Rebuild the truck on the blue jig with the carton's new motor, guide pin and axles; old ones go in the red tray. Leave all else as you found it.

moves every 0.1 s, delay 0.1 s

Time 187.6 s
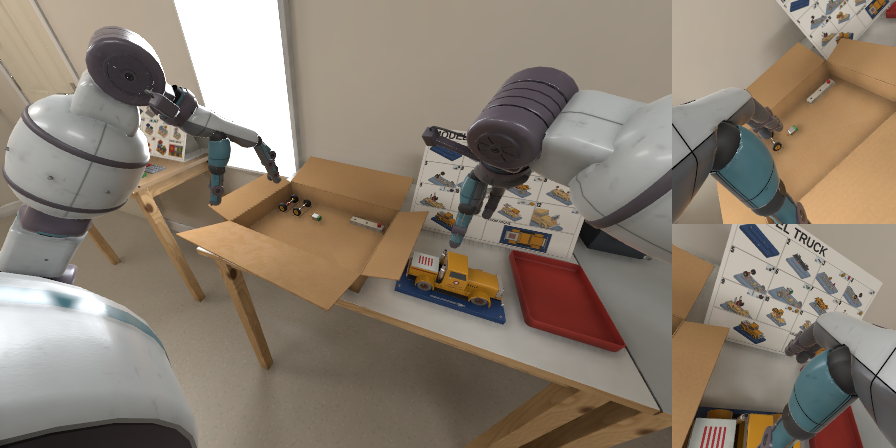C537 R570574347500600500568501573119t521486652i530630654m506630655e627538241 L452561366500600500431500427119t521513652i530370654m506370654e361588315 E543537

hold
B496499505
B487495518
B475489535
B463483551
B455479562
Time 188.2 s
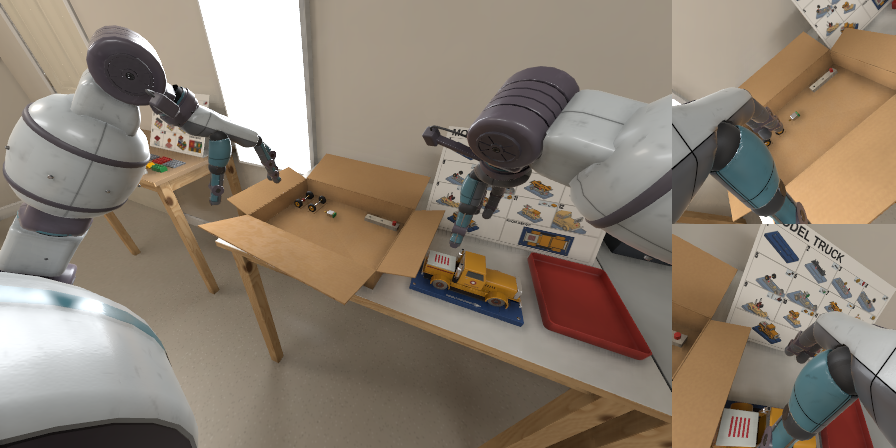C537 R570575346499600499568501573119t521486652i530630654m506630655e628538239 L452562366499600500431499427119t521513652i530370654m506370654e363587318 E543537

B451477567
B452477567
B456479562
B463483553
B472488539
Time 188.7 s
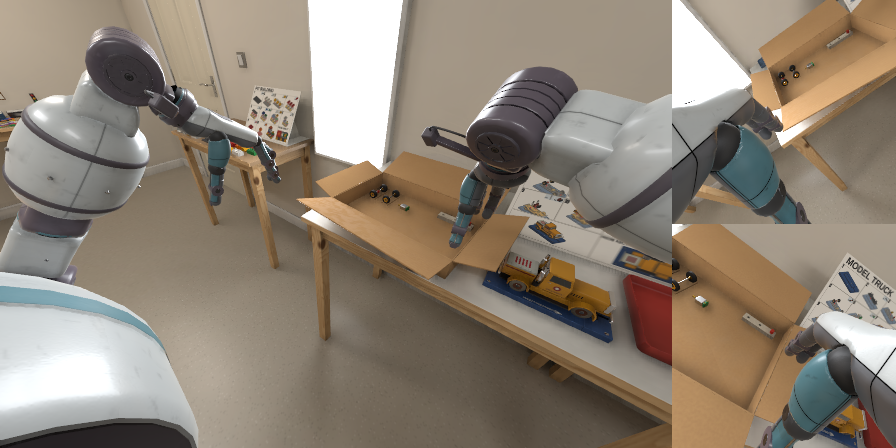C537 R570574347500600500568500573119t521486652i530630654m506630655e629538240 L452561366500600500431500427119t521514652i530370654m506370654e365588319 E543537

B485493522
hold
hold
hold
hold
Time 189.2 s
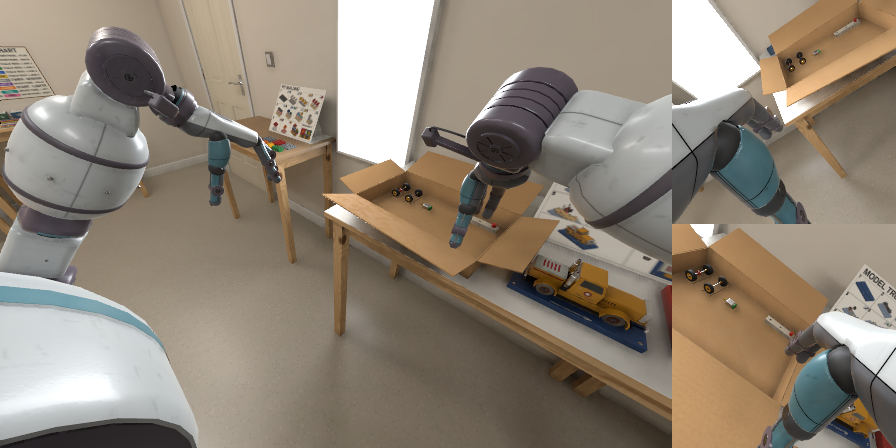C537 R570574347500600500569500573119t521486652i530630654m506630655e627538241 L452561366500600500431500427119t521514652i530370654m506370654e361588315 E543537

hold
hold
hold
hold
hold
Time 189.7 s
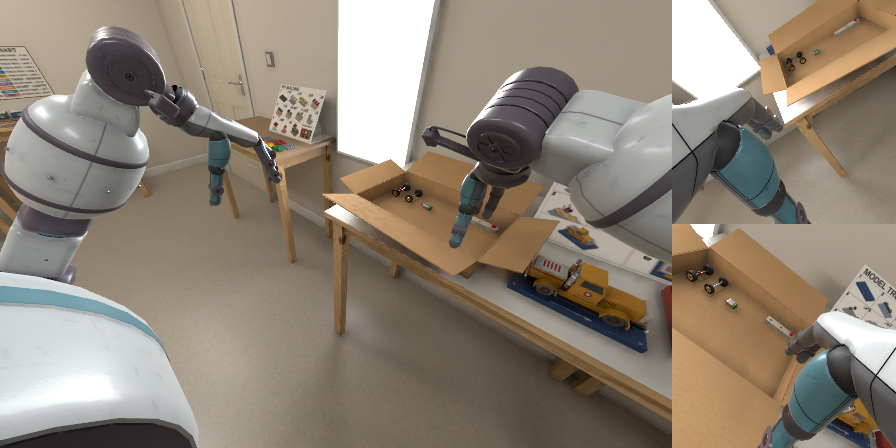C537 R570574347500600500568501573119t521486652i530630654m506630655e627538241 L452561366500600500431500427119t521514652i530370654m506370654e361588315 E543537

hold
E498500
E482496
E452490
E418483
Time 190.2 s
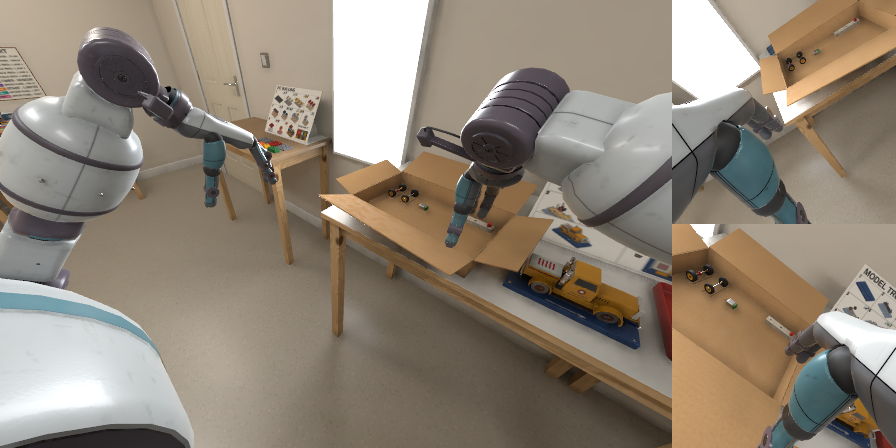C537 R566574349500600500566501575119t521486652i530630654m506630655e627538245 L447561364500600500434500425119t521514652i530370654m506370654e358588310 E541536

E390478
E377475
E382476
E405481
E440488
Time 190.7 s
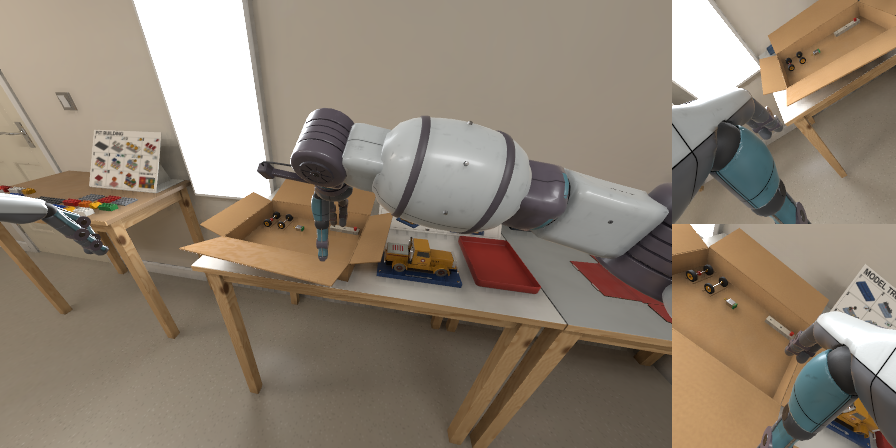C530 R490577364500600499515501599119t521486652i530630654m506630655e597541309 L382564313500600500484500401119t521514652i530370654m506370654e336591219 E509530

hold
hold
hold
hold
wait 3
Le498494494
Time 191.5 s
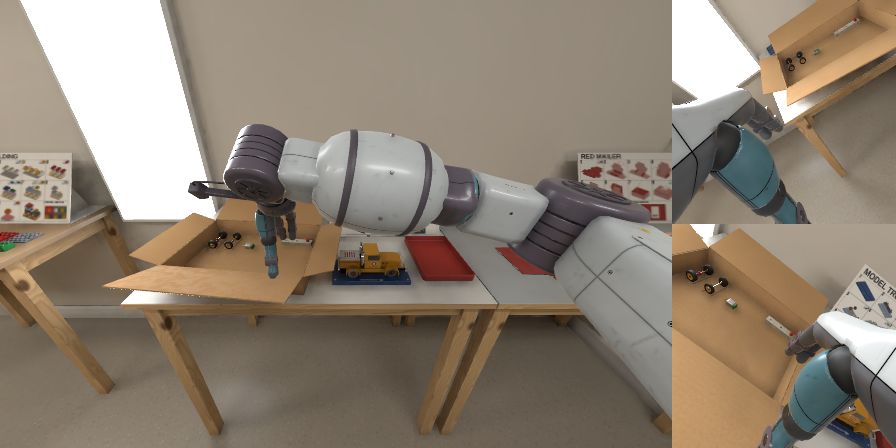C528 R469578361500600499500501600119t521486652i530630654m506630655e583542323 L370565294500600500500500400119t521514652i530370654m506370654e339592194 E500528

Le496487487
Le496485485
Le497485486
Le497485486
Le497485486
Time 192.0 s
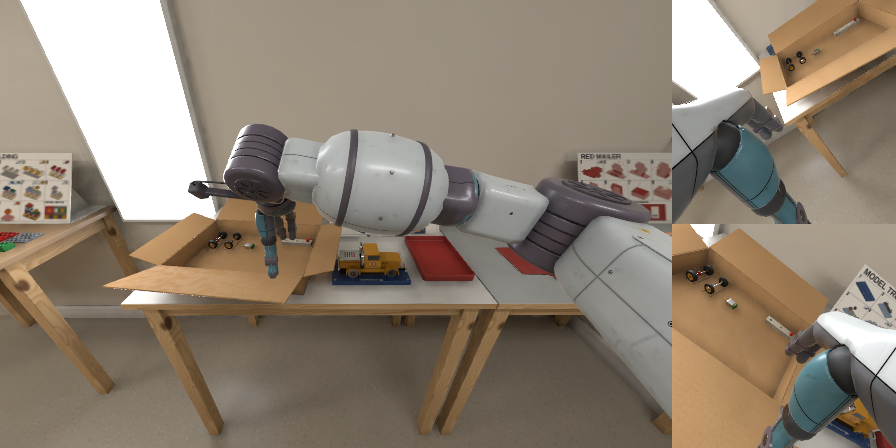C528 R469578361500600499500501600119t521486652i530630654m506630655e583542323 L370565294500600500500500400119t521514652i530370654m506370654e337586189 E500528

Le497486486
Le498486488
Le498486488
Le499486490
Le499486490
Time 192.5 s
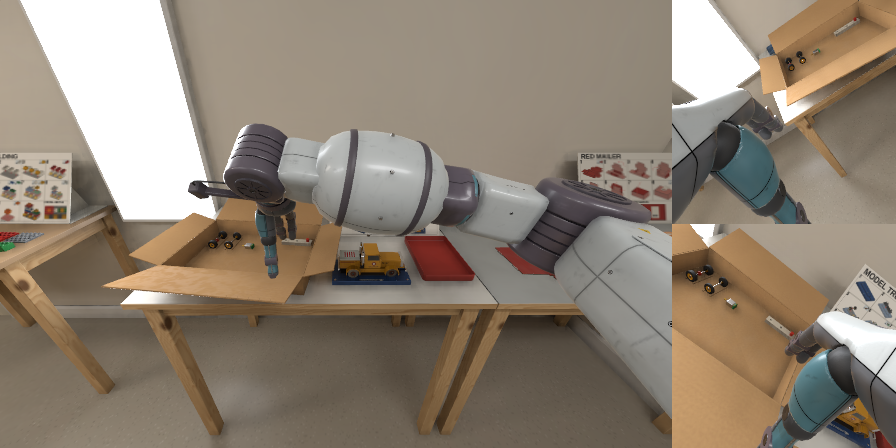C528 R469578361500600499500501600119t521486652i530630654m506630655e583542323 L370565294500600500500500400119t521514652i530370654m506370654e336578182 E500528

Le499485489
Le499485489
Le499485489
Le499486489
Le500486492
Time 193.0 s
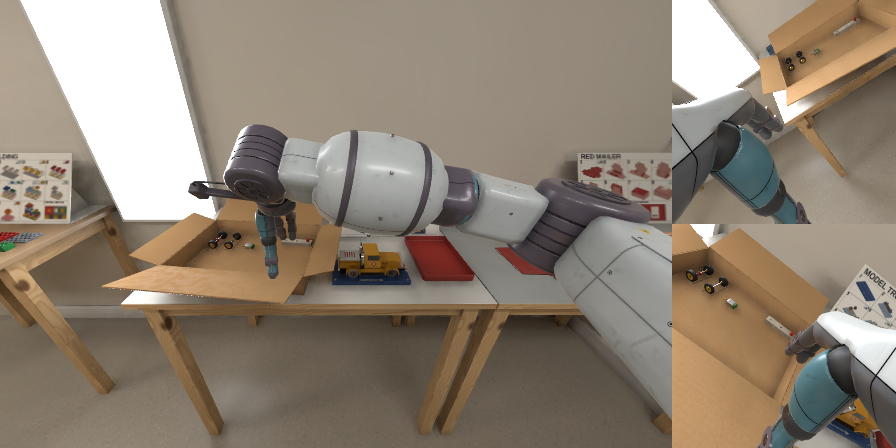C528 R469578361500600499500501600119t521486652i530630654m506630655e583542323 L370565294500600500500500400119t521514652i530370654m506370654e335570176 E500528

Le500486491
Le500485489
L500500499e501485492
Le501484492
Le501483491
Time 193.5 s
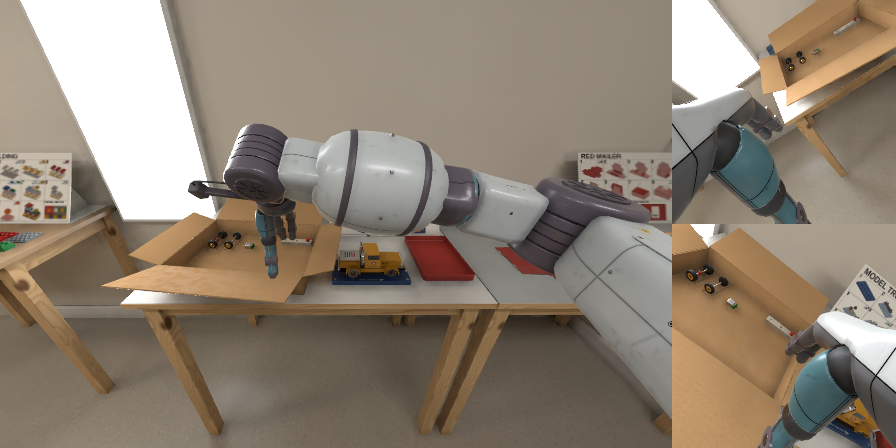C528 R469578360500600499500501600119t521486652i530630654m506630655e583541323 L370565294500600500500500400119t521514652i530370654m506370654e335562171 E500528

Le501485492
Le501486493
Le500484493
Le501483493
Le502480492
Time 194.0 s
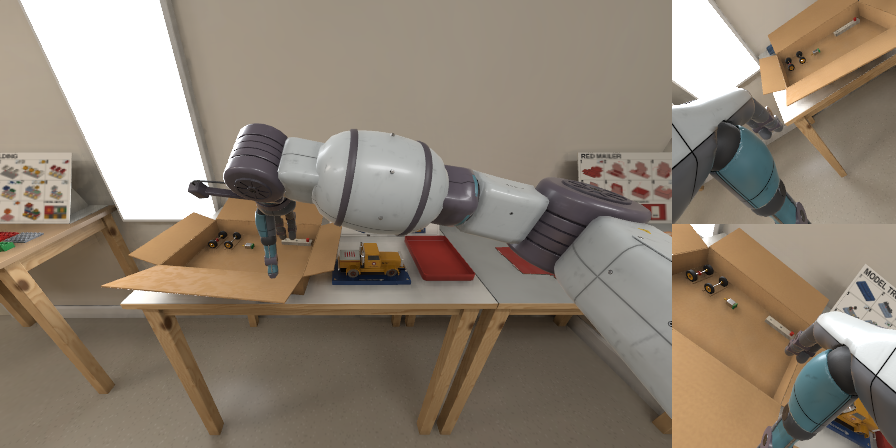C528 R469578360500600499500501600119t521486652i530630654m506630655e583542323 L370565293500600500500500400119t521514652i530370654m506370654e335554167 E500528

Le503478491
L501500500e503476491
Le503479491
Le503482493
Le503483493
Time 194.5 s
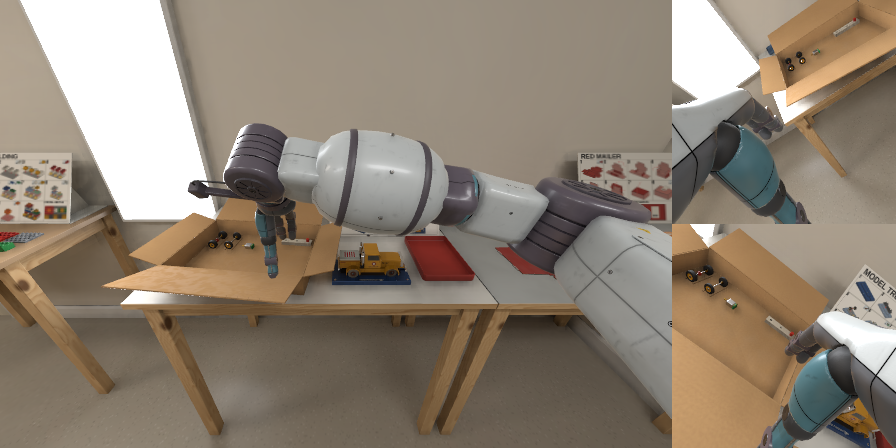C528 R469578361500600500500500600119t521486652i530630654m506630655e583541323 L370565294500600500500500400119t521514652i530370654m506370654e336544163 E500528

L500500500500500500500e503483493
Le502488496
hold
hold
hold
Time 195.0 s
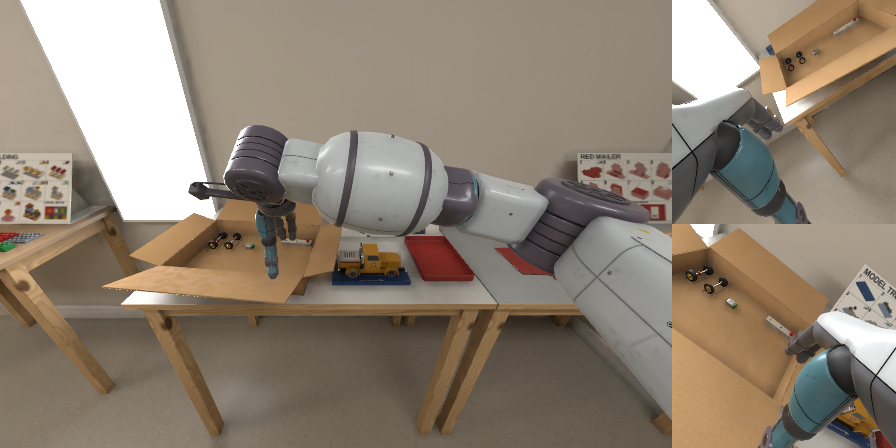C528 R469578361500600500500500600119t521486652i530630654m506630655e583542323 L370565294500600500500500400119t521514652i530370654m506370654e337538161 E500528

hold
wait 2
Li498500500m500512500
Li495500500m500542491
Li493500499m501567464
Li494500499m502560445
